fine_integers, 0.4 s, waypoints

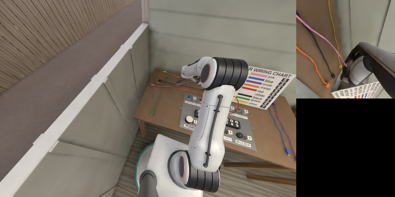R 773 -29 73, 9 -74 -67, 98 17 -6, 1, tips 24 50 154, 26 79 157, 9 64 89, -14 60 80, -31 60 72. Base. Head 22 56. Camera 9 184 751, 51 21 -83, 37 -93 0
77292,-2867,7291,15460,18792,-7500,65,2408,4968,15398,2579,7923,15710,903,6402,8853,-1399,6010,7993,-3106,5952,7230,0,0,0,3812,9843

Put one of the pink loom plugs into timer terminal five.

72454,-3389,14848,15473,20719,-4051,0,2752,7072,14348,3027,5825,14360,903,6347,8880,-1498,6141,7925,-3027,5896,7264,-4,-7,1,3812,9843
